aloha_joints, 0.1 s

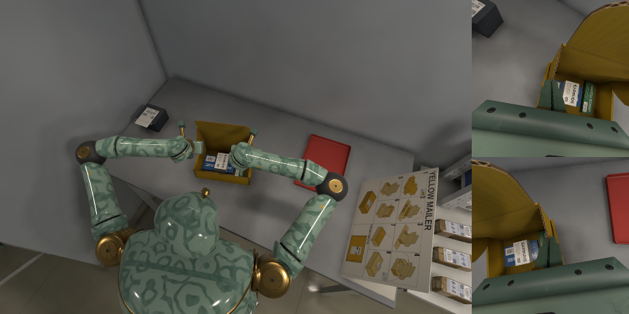R joints 130 33 -92 117 -141 107 53, 580 -111 187, 61 -2 -80, -4 -100 0, 2. L joints 134 34 -97 118 -137 102 57, 577 114 189, 61 2 -79, 5 -100 1, 2. Torso joints 146. Base. Camera 57 -181 1029, 50 12 -86, 17 -98 -4
[2.347, 0.591, -1.686, 2.063, -2.392, 1.776, 0.991, 0.02, 2.266, 0.584, -1.603, 2.045, -2.463, 1.860, 0.918, 0.02, 0.146, 0.000, 0.000, 0.000]

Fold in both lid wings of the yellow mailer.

[2.339, 0.607, -1.762, 2.242, -2.616, 1.792, 1.173, 0.00, 2.255, 0.607, -1.674, 2.227, -2.675, 1.866, 1.086, 0.00, 0.146, 0.000, 0.000, 0.000]
